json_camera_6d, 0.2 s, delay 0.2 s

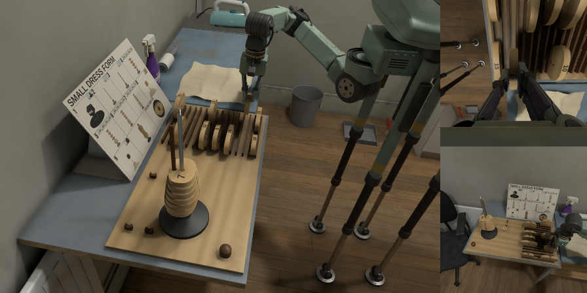R 100 -176 1161, -7 78 62, -98 -17 10, 14. Base. Camera 756, 4 -76 -65
{"arm": {"position": [0.100, -0.176, 1.161], "rotation": [-0.184, 0.606, -0.774, -0.981, -0.167, 0.102], "gripper": 0.014}, "base": [0.000, 0.000, 0.000]}

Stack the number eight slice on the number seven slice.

{"arm": {"position": [0.081, -0.184, 1.079], "rotation": [-0.165, 0.602, -0.781, -0.942, -0.330, -0.055], "gripper": 0.000}, "base": [0.000, 0.000, 0.000]}
